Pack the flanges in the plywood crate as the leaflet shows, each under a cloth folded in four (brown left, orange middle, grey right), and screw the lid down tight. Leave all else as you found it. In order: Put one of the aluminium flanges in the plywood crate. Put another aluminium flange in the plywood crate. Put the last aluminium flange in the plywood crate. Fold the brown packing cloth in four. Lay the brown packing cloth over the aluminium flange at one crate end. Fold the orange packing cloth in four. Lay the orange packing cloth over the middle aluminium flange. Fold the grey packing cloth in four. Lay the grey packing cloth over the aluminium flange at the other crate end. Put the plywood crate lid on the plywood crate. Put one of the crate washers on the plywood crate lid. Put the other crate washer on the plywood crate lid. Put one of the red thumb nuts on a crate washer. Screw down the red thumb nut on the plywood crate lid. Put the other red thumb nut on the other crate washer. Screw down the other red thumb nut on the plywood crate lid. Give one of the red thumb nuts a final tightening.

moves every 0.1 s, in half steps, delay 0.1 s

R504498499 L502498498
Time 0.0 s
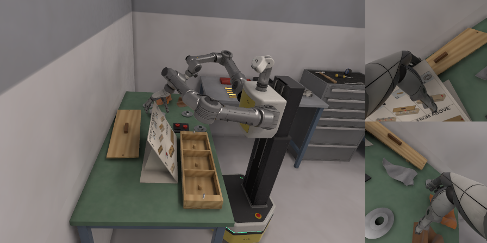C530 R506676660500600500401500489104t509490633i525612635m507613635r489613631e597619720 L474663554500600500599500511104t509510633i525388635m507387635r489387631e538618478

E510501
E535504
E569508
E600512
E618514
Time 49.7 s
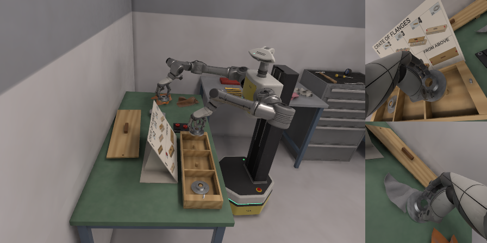C530 R478679640500600500408500462040t513519634i526575635m507575635r489547560e542646725 L534677528500600501595500531040t513482634i526425635m507426636r489454560e630621484

R534494476t499527494 L510494417500486500500t497473494
R533496478500498500500t499527494 L511496419498486499500t497473494
R534496476500496500500t499527494 L508502423497488501500t497473494
R533496478t499527494e496508488 L507514429499490502500t497473494
R533494478t499527494 L504528437499492502500t497473494
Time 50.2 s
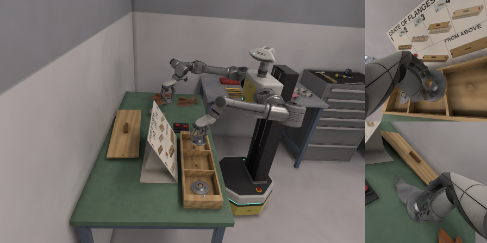C530 R486678633499600501409500459040t513519634i526575635m507575635r489547560e541646723 L536679506500600501591500542040t513482634i526425636m507426636r489454560e640619484

R534496476499496497500t499527494 L501544442t497473494
R533496478t499527494 L499550452t497473494
R528496482500498500500t499527493 L498548461t496473494
R522494488500498500500t499527493 L498536473t496473494
R517494492t499527494 L502528482t496473494
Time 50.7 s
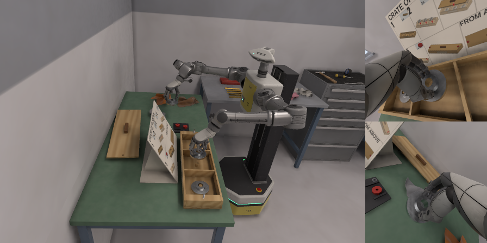C530 R494678627500600501410500457040t513519634i526575635m507576635r489547560e540645721 L535691493500600500590500543040t513482634i526425635m507426636r489454560e641622483

R512496496t499526494 L502516489t496473494
Rt499526494 L502504497t496473493
Rt498526494 Lt496473493
Rt498526494 Lt496473494
Rt498526494 Lt496473494
Rt498526494 Lt496473494
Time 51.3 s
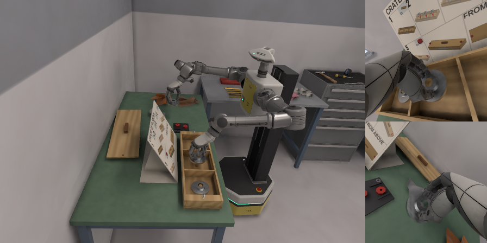C530 R495678626500600501410501457040t513519634i526575635m507576635r489547560e540645720 L535694491500600500590500544040t513482634i526425635m507426636r489454560e641622483

Rt498526494 Lt496473494
R501498506t498526494 L501494506t496473494
Rt498526494i499487497 Lt496473494
Rt498526494 L501494506t496473494
Rt498526494 L502496504t496473494
Rt498526494 Lt496473494
Rt498526493 Lt495473494
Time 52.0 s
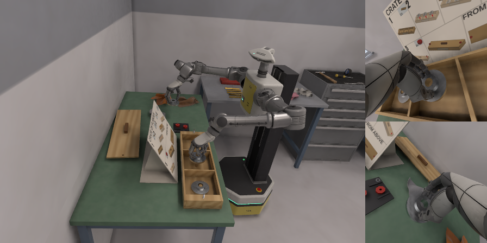C530 R495678627500600501410501457040t513519634i527575635m507576635r489547560e540645721 L535694492500600500590500544040t513482634i526425635m507427636r489454560e641622483

Rt498526493 L503500502t495473494
Rt498526493 L503504502t495473494
Rt498526494 L503510502501500498500t495473493
Rt498526494 L503516502t495473493
Rt498526494 L503518502t495473493
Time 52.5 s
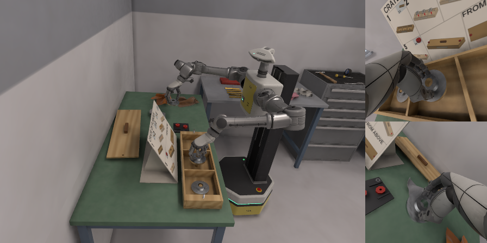C530 R495678627500600501410501457040t513519634i527575635m507576635r489547560e540645721 L535697492501600501590499544040t513482634i526425635m507427636r489454560e640623483

Rt498526494 L505518503t495473494
Rt498526494 L505516503t495473494
Rt498526494 L503510502t495473494e488502500
Rt498526494 L503504502t495473494
Rt498526494 Lt495473494
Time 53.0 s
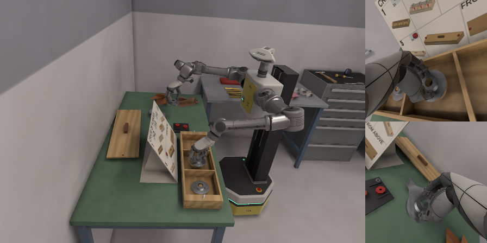C530 R495678627500600501410501457040t513519634i527575635m507576635r489547560e540645721 L535701492501600501590499544040t513482634i526425635m507427636r489454560e639623483

Rt498526494 Lt495473494
Rt498526494 Lt495473494
Rt498526494 Lt495473494
Rt498526494 L502498501t495473494i499513497
Rt498526494 L501502503t494473494
Rt498526494 L501504503t494473493
Rt498526494 L502504501t494473493
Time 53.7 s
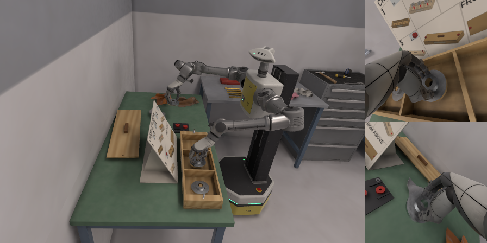C530 R495678627500600501410501457040t513519634i527575635m507576635r489547560e540645721 L535702492500600501590499544040t513482634i527426636m507427636r489454560e639624483

Rt498526494 L503504502499498502500t494473493
Rt498526494 L502504504t494473494
Rt498526494 L502504504t494474494i498513496
Rt498526494 L502504504t494474494
Rt498526494 L503504502t494473494
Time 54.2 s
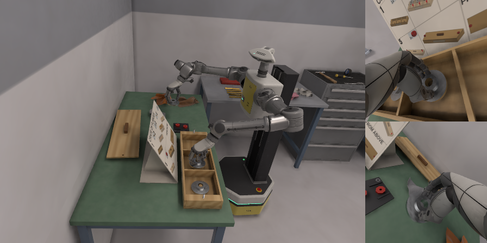C530 R495678627500600501410501457040t513519634i527575635m507576635r489547560e540645721 L535704492500600500590500544040t513482634i527426636m507427635r489454560e639625482

Rt498526494 L503504502t494473494
Rt498526494i497487496 L501504503t494473494
Rt498526494 L501504503t494473494
Rt498526494 L502504504t494473494
Rt498526494i498487497 L502504504t494473494
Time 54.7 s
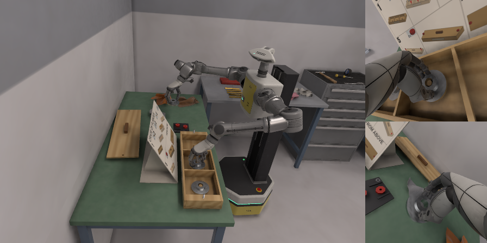C530 R495678627500600501410501457040t513519634i526575635m507575635r489547560e540645721 L535706492500600500590500544040t513482634i527426635m507427635r489454560e638625482

Rt498526494 L502504504t494473494
Rt498526494 L502504504t494473494
R501496503t498526494 L502504504t494473494i498512497
Rt498526494 Lt494473494
Rt498526494 L502496501500500500500t494473494
Rt498526494 Lt494473494
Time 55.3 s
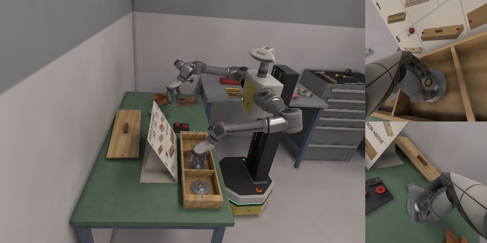C530 R495678627500600501410501457040t513519634i526575635m507576635r489547560e540645721 L535707492500600500590500544040t513482634i526426635m507427635r489454560e638626482

Rt498526494 L502498504t494473494
Rt498526494 Lt494473494
Rt498526494 Lt494473494
Rt498526494 Lt494473494
Rt498526494 L501496503t494473494
Rt498526494 Lt494473494
Rt498526494 Lt494473494
Rt498526494 L503496502t494473494
Rt498526494 Lt494473494
Rt498526494 L501496503t494473494
Rt498526494 Lt494473494
Rt498526494 Lt494473494
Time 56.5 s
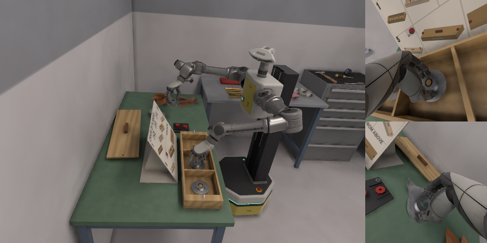C530 R495678627500600501410501457040t513519634i526575635m507576635r489547560e540645721 L535707492500600500590500544041t513483634i527426635m507427635r489454560e638626482

Rt498526494 Lt494473494
Rt498526494 Lt495482496i499508498m500508497
Rt498526494 Lt499496500i500502500m500502500
Rt498526494 Lt500501500i500499500m500499500
Rt498526494
Rt498526494 L503498502i500499500m500499500
Rt498526494 Lt500500499i500499500m500499500
Rt498526494 Lt500503500i500496500m500496500
Rt498526494 Lt499506500i499490500m500489500r500502504
Rt497526494 Lt499507500i499488500m500486499r500501506
Rt497526494 Lt499506500i499489500m500488500r500501507
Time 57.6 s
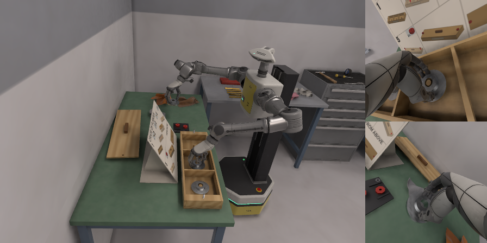C530 R495678627500600501410501457040t513519634i526575635m507576635r489547560e540645721 L535707492500600500590500544055t512488634i526417636m507418636r489455562e638626482

Rt497526494 Lt500502500m500494500r500501506
Rt497526494 Lt500499500r500501505
Rt497526494 Lr500501503
Rt497526494 Lt500498500
Rt497526494 Lr500500501
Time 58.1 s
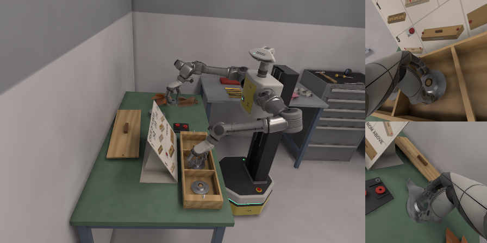C530 R495678627500600501410501457040t513519634i526575635m507576635r489547560e540645721 L535707492500600500590500544065t512490634i526409636m507409636r489456571e638626482

Rt497526494
Rt497526494
R504498500t497526494
R511498490500498500500t497526494 L502492504
R517496477500496500500t497526494 L503488502
R522494464500494500500t497526494 L503480502
R529496454500492500500t497526494 L502474501
R538496444500492500500t497526494 L501468503
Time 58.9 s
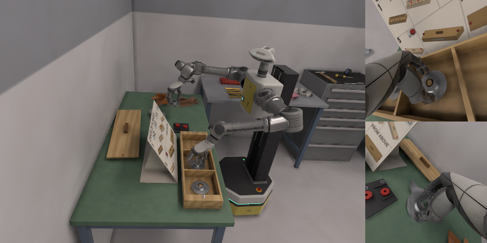C530 R498678621500600501412501453040t513519634i526575635m507576635r489547560e539644715 L535704492500600500590500544065t512490634i526409636m507409636r489456571e639624482

R543496435499490502500t497526494 L502464504
R544494431499488502500t497526494 L503464502
R545494429498488499500t497526494 L502462501
R545494429498490499500t497526494e494504435 L501462503
R544496431499490502500t497526494e496508436 L501462503
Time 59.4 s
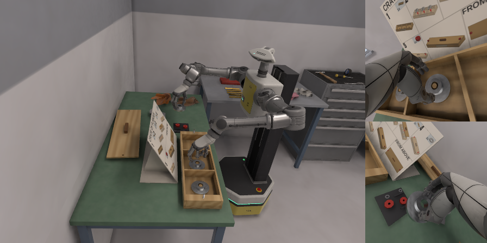C530 R509677602501600501416501445040t513519634i526575635m507576635r489547560e536644700 L535695492499600500590500544065t512490634i526409636m507409636r489456571e641622483

R544496431499488502500t497526494 L503464502
R544494431500488500500t497526494 L504462500
R545494432498490499500t497526494 L504462500
R544496431497490501500t497526494 L507464497
R542496430499490502500t497526494 L509468496
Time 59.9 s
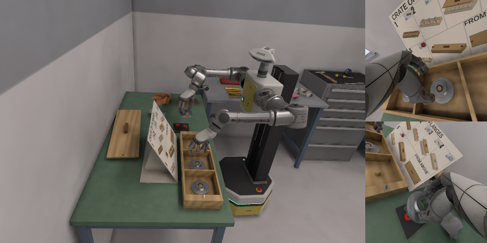C530 R520677583500600500422501437040t513519634i526575635m507576635r489547560e537642683 L536686492499600500590500544065t512490634i526409636m507409636r489456571e643619484

R536496428499490502500t497526494 L511470493
R531496425498490499500t497526494e515504427 L514470490
R525498423498492499500t497526494 L516470489
R520500423499494502500t497526494 L518470490
R520500423499494502500t496526494 L520472487
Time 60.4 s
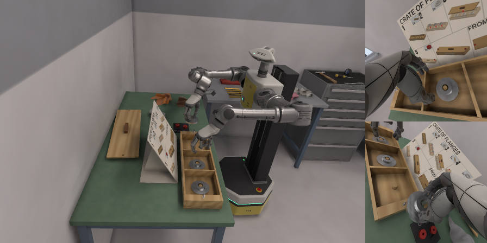C530 R528677562501600501428501431040t513519634i526575635m507576635r489547560e541641663 L539679489500600500590500544065t512490634i526409636m507409636r489456571e648616484

R520498423497494501500t496526494 L518472486
R518500422497494501500t496526494 L518474486
R516502425499494502500t496526494 L520474487498500499500
R517510432499494502500t496526494 L521472485
R513526449t496526494e529490450 L521472485
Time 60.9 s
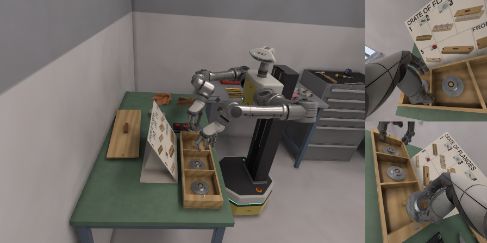C530 R533679540501600501432502427040t513519634i526575635m507576635r489547560e549639644 L544672484500600499590500544065t512490634i526409636m507409636r489456571e654613486

R509540468496498502500t496526494e519488470 L518474486e512496503
R503546488t496526494e508496484 L516478489
R500548500t496526494e503506492 L514482492
R500536504t496526494e501504498 L510484495
R501524506t496526494e501506498 L508488498
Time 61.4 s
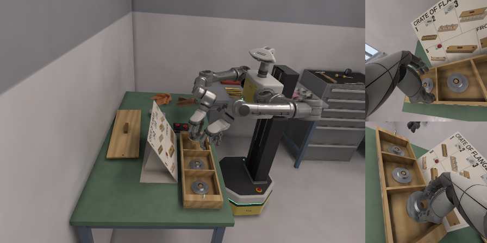C530 R534691533500600500433500426040t513519634i526575635m507576635r489547560e552638640 L548667480500600499590500544065t512490634i526409636m507409636r489456571e658611487

R501510503t496526494e503504495 L504492500
Rt496526494
Rt496526494
R502496504t496526494
R502498504t496526494m500488497
R502502504t496526494
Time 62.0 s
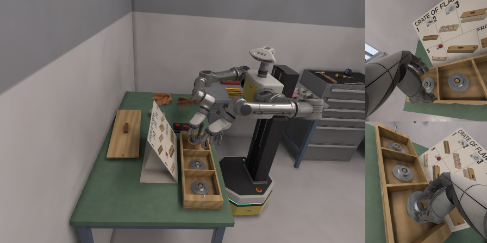C530 R534693534500600500433500426040t513519634i526575635m507576635r489547560e551638641 L548666480500600499590500544065t512490634i526409636m507409636r489456571e658611487

R502508504t496526493e504498490
R502514504t496526494m499488496e504496493
R501518503t496526494e505498492
R501520503t496526494e505504489
R502518504t496526494e505502489
